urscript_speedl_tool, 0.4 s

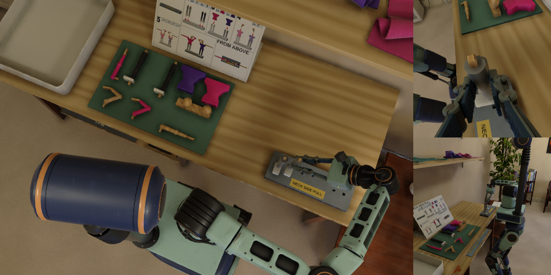R 314 1303 271, -71 63 31, 39 0 92, 22. Base. Camera 1481, 0 96 27, 100 0 0

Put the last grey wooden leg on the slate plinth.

speedl(in_tool([-0.033, 0.002, 0.028, -0.01, -0.07, -0.01]), a=5)
rq_move(255)
set_base([0.000, 0.000, 0.000])
